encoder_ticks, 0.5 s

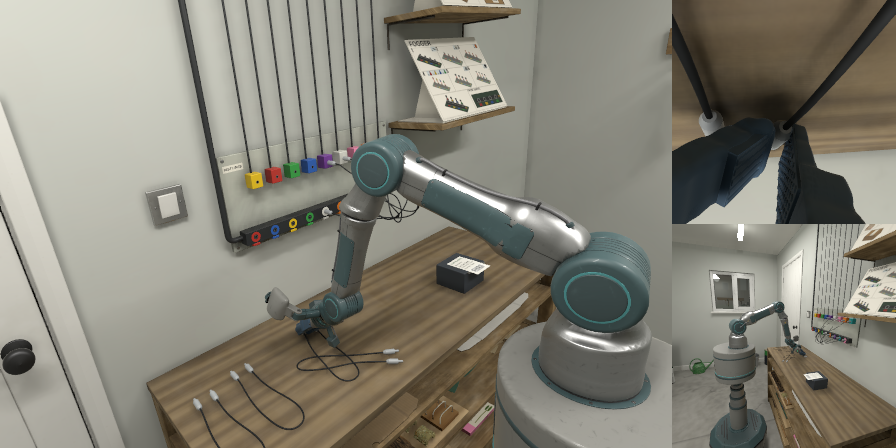R joints -7 61 103 14 -35 17, 733 57 25, 77 -4 -64, 28 92 28, 9. Torso joints 247. Base. Camera -81 679 716, 67 -66 -35, -72 -69 -9
1963,2741,3225,2208,1646,2236,9,247,0,0,2048

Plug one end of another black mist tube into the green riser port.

1958,2665,3276,2225,1671,2222,0,247,0,0,2048
